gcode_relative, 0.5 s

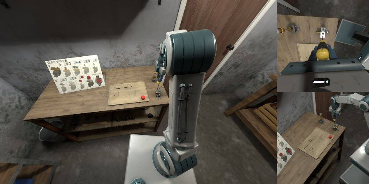R 544 33 220, 0 -1 -100, -94 -34 1, 32. Camera -1 156 691, 64 4 -77, 7 -100 0

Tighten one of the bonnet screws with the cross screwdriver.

G91 G1 X2.1 Y-0.2 Z0.8 A0.3 B-0.2 C-63.3 S23.3
